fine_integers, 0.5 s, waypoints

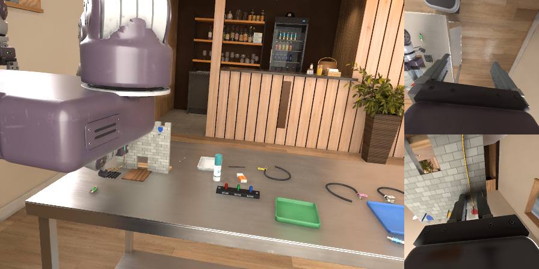R 596 125 121, 99 12 0, -12 99 0, 26. L 354 396 293, 0 0 -100, 0 100 0, 94. Camera -355 -421 439, 93 25 -26, 28 -96 7
59563,12468,12081,-924,15708,899,2589,35351,39553,29305,3,-31416,-13,9400

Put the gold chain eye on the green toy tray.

59702,12510,12090,-932,15718,892,1994,35370,39570,29291,3,-31422,-27,9400
